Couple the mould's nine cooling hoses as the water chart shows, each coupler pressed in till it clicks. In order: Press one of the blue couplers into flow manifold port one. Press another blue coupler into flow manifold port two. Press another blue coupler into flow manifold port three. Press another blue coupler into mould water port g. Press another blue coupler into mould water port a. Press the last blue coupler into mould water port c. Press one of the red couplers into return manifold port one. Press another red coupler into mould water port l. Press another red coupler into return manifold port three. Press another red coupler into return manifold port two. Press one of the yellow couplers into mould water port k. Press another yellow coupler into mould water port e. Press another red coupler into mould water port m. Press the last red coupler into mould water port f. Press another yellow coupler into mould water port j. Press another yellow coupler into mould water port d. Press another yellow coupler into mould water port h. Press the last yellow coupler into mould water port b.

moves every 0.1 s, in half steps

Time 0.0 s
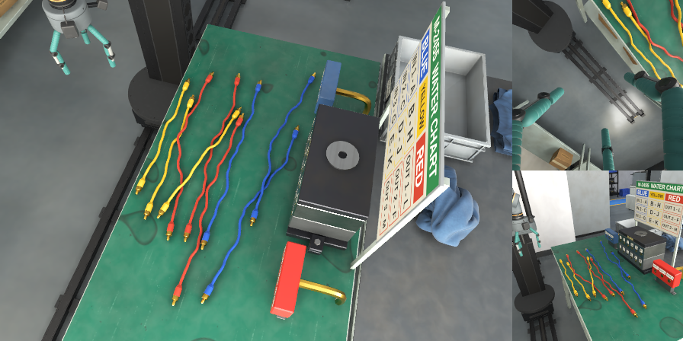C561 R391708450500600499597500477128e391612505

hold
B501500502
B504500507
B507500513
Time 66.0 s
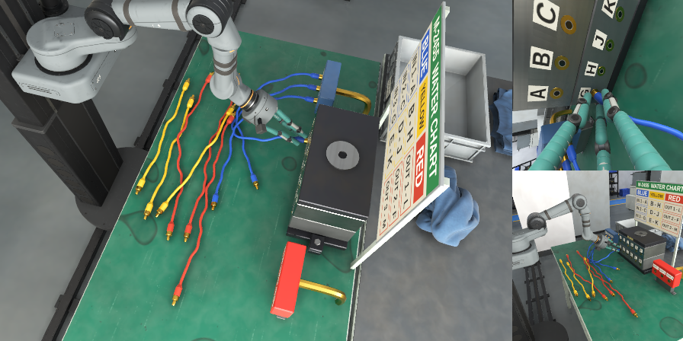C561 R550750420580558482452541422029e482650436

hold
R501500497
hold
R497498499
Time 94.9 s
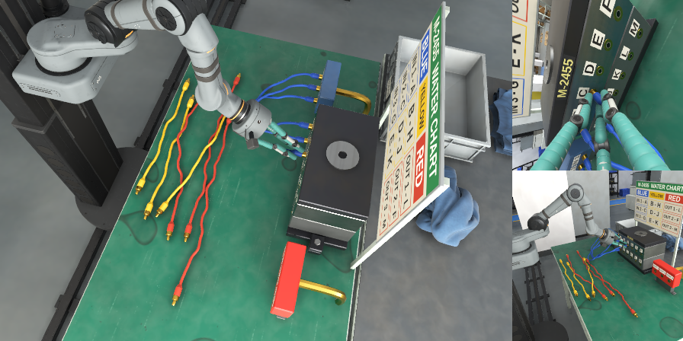C561 R543731395580557481452541422021e469633418

hold
hold
hold
hold
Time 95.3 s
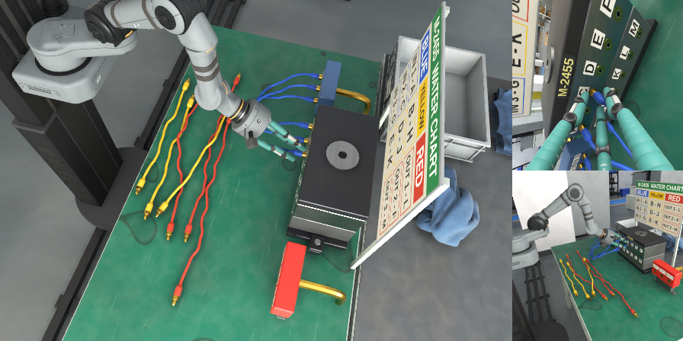C561 R543731395580557481452541422035e469633419

R498496501
R494492501
R483484503
R471472506
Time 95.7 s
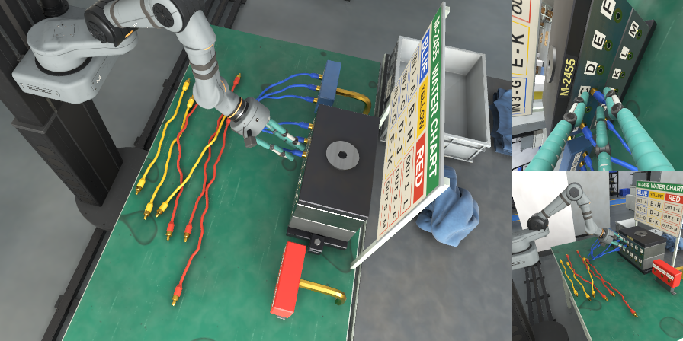C561 R541729395580557481452541422035e467631419

R461464506499502498500
R451462500500506500500
R445470487500512500500
R444482471500520500500
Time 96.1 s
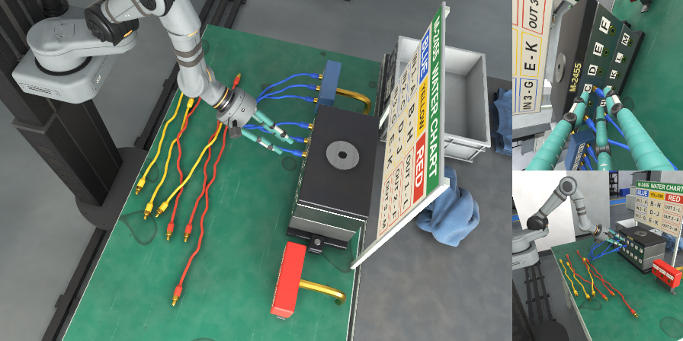C561 R531722395579557477449541424035e460623421

R447498453500528500497
R448510440500536500500
R450522435500538500500
R449528433500540500500
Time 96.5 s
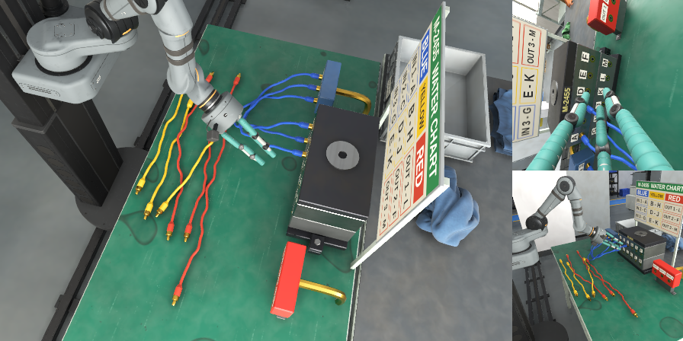C561 R520723383572557460433541439032e458623421

R449530433500540500500
R449530433500540500500
R450530435498540501500
R450532435498540501500
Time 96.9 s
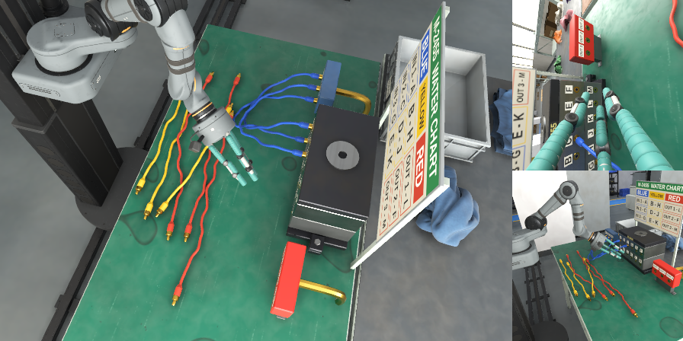C561 R509729369558557441418542460032e460629418

R450532435501540502500
R449530433501540502500
R450530432500540500500
R450530435500540500500
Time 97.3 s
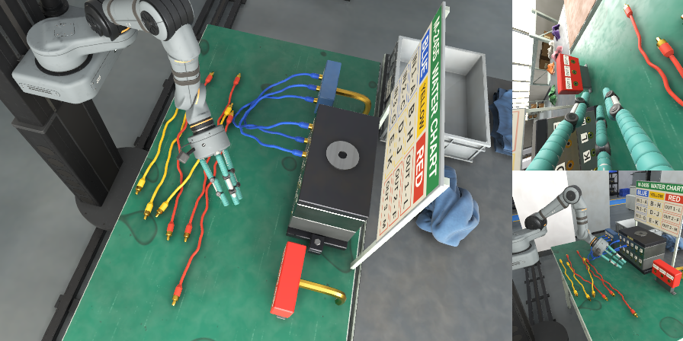C561 R498736355538557427410541485032e463636415

R450532435500540500500
R450530435498540501500
R450530435498540501500
R452530435500540500500
